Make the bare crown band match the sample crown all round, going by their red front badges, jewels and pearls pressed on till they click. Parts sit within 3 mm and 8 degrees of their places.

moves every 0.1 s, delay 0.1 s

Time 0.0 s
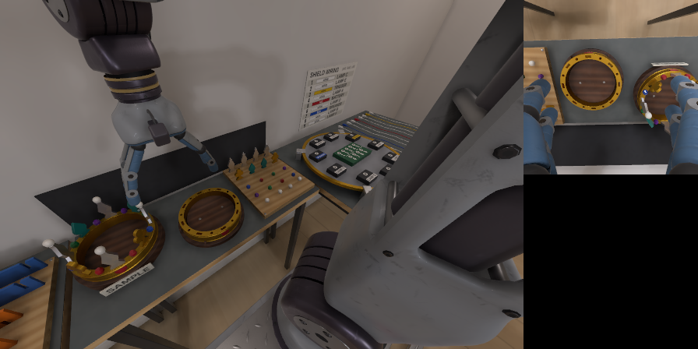C541 R457557315500600500421500439126t518426647i518574647m482574647r482426647e534470267

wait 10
R501499502t500504500i500496500m500496500r500504500
R502498504t500507500i500493500m500493500r500507500
R503501507t500510500i500490500m500490500r500510500
R505504510t500510500i500490500m500490500r500510500
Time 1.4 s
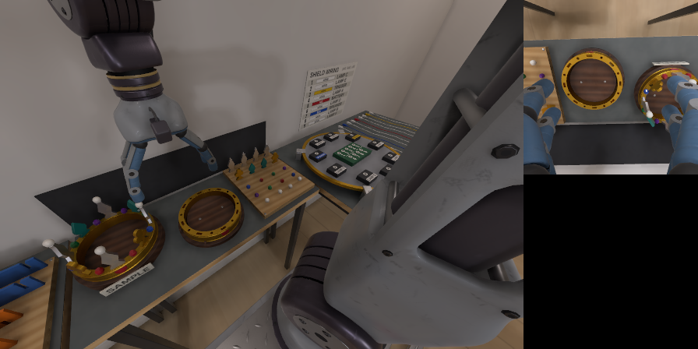C541 R458557316500600500421500439121t518432647i518568647m482568647r482432647e534470267

R506507513t500509500i500490500m500490500r500510500
R507508515501500501500t500507500i500489500m500489500r500511500
R507511517t500505500i500489500m500489500r500511500
R508512518t500505500i500489500m500489500r500511500
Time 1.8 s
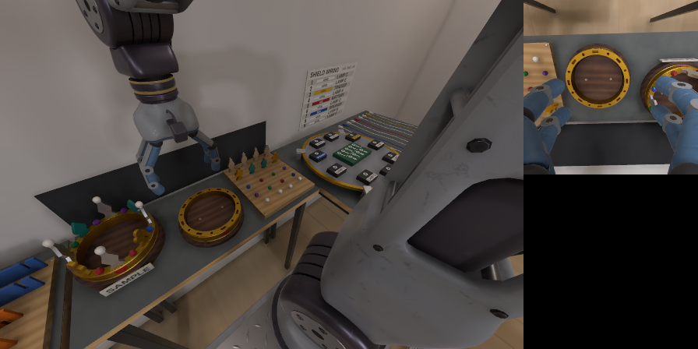C541 R461560322499600500421499439097t518443647i518555647m482555647r482445647e533469267

R508514519501500500500t500506499i500489498m500489498r500511498
R509514519t500507500i500489494m500489494r500511494
R509514519502500501500t500508500i500489490m500489490r500511490
R509513518t500509498i500490487m500490487r500510487
